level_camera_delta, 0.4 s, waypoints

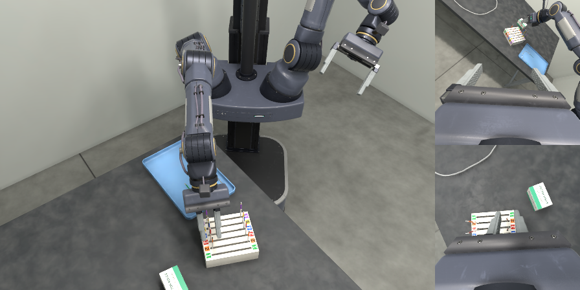R -26 868 506, 11 82 -57, -98 0 -19, 28. L 344 676 880, -51 62 -60, -86 -34 38, 110. Camera 991, -1 73 68, 100 1 0

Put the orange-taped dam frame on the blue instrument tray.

R500516500500500500473 L500500500500500500500
